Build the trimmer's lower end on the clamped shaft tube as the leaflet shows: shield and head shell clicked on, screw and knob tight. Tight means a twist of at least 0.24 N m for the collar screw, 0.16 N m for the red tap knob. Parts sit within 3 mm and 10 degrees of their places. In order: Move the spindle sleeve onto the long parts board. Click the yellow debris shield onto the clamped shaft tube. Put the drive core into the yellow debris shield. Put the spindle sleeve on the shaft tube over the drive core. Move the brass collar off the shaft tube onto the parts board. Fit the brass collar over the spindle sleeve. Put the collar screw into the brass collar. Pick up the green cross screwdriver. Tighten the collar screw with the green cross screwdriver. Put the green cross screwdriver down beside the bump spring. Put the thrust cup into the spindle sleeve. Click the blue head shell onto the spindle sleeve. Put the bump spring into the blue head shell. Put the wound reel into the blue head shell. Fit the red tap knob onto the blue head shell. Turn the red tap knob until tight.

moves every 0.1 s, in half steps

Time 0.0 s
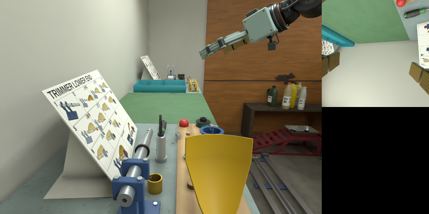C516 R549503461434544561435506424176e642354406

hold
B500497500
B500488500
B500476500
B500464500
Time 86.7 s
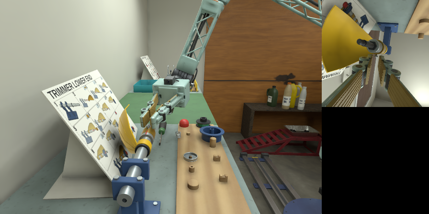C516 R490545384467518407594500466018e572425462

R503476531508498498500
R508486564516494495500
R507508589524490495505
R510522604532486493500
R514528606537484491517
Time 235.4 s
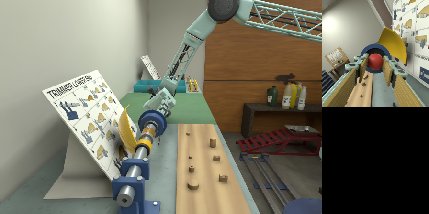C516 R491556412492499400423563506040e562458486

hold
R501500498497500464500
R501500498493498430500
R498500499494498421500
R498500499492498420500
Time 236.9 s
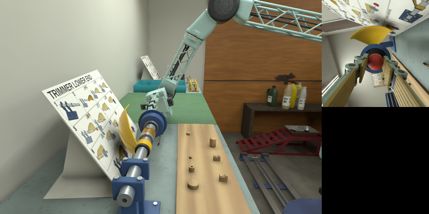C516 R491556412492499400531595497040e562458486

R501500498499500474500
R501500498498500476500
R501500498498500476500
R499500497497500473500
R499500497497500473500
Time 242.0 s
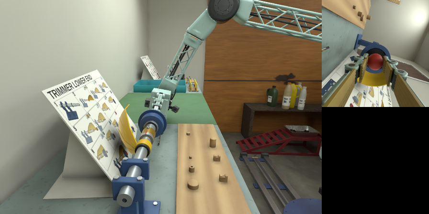C516 R491556412493499400510401500040e562458485

R499502497496500422500
R501502498496500422500
R501500498496500422500
R499500497496500422500
R499500497496498422500
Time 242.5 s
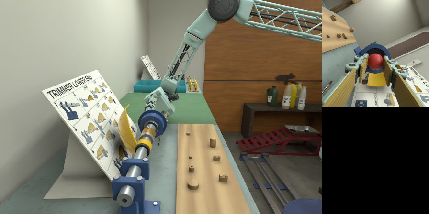C516 R491555412492499400445416505040e562457485

R499502497497498443500
R501502498500500475500
hold
hold
R499502497502498501512
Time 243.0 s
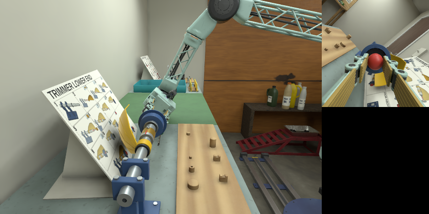C516 R491555412492499400425434507040e562457485

hold
hold
hold
hold
R499500502502500522500
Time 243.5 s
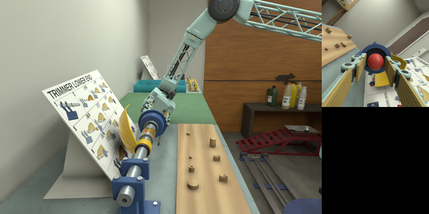C516 R491556411493500400427432506052e562457485

R500500500505500553500
R502500501507500573500
R502500501506500579500
R500502500506500579500
R498502499506502579500
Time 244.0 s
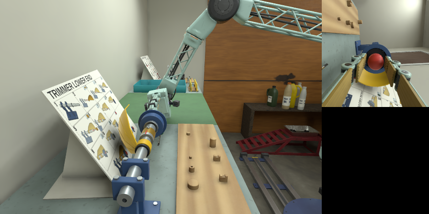C516 R491556412493500400481402502052e562457485

R500500500506502579500
R500500500508500580500
R500500500508500580500
R500500500506500579500
R499500502506500579500
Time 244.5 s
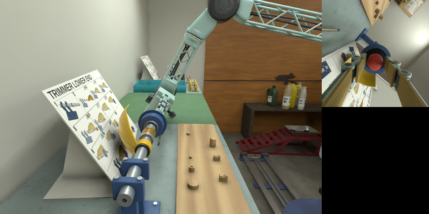C516 R491556411492500400562422495052e562457485

R497500501508500580500
R500500500508500580500
R500500500506500579500
R500500500506500579500
R498500499506500579500
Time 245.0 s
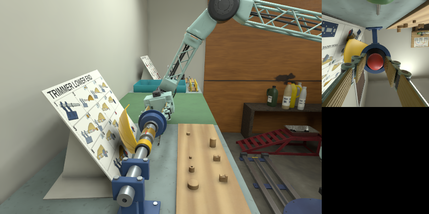C516 R491556412492500400598480492052e562457485

R500500500506500579500
R500500500506500579500
R500500500507500582500
R500500500508500580500
R500500500506500579500
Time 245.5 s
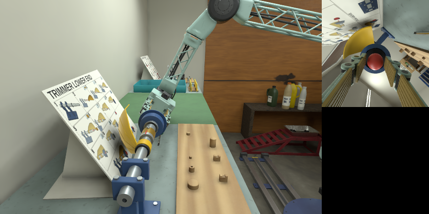C516 R491556412492500400578562494052e562458485

R500500500506500579500
R500500500506500579500
R500498500506500579500
R500500500506502579500
R500500500508500580500
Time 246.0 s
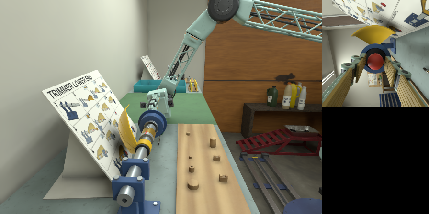C516 R491556411492499400513599498052e562458485

R500498500508500580500
R500500500506500579500
R500500500506500579500
R500500500506500579500
R502498501506500579500
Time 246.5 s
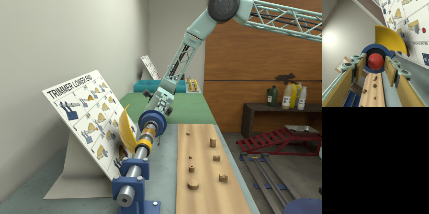C516 R491556411493499400440580504052e562458485

R500500500506500567482
R500500500503500536500
hold
hold
hold
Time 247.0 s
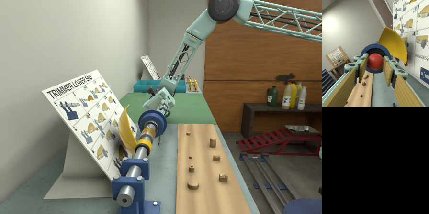C516 R491556412493499400423563505041e562458485

hold
hold
R500500500500500500490
hold
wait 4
R500500500498500467500
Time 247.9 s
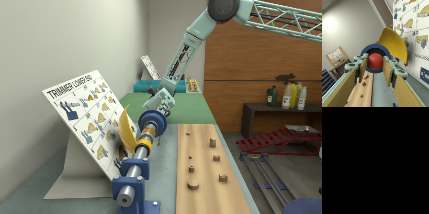C516 R491556412493499400423563505040e562458485

R500500500495500431500
R500500500495500419500
R500500500494500421500
R500502500494500421500
R500502500495500419500
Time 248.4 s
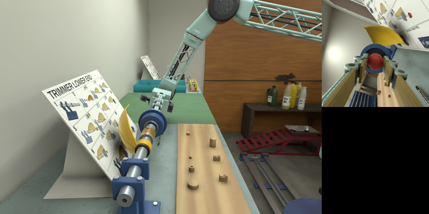C516 R491556412493499400484599500040e562458485

R500502500495500419500
R500502500494500421500
R500502500494500421500
R500500500495500419500
R500500500497500420500
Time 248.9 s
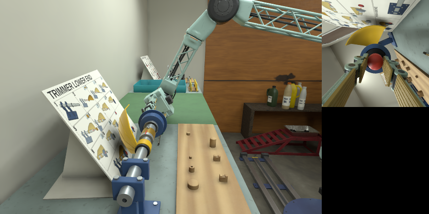C516 R491556411492498400552585494040e562458485

R500500500497500420500
R500502500495498419500
R500502500494498421500
R500502500494500421500
R501500498495500419500
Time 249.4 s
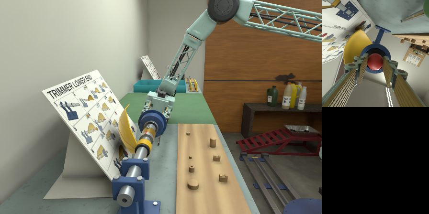C516 R491556411492499400597524492040e562458485

R500500500495498419500
R500500500496498422500
R500500500498500439500
R501500498498500462500
R500502500498500471500
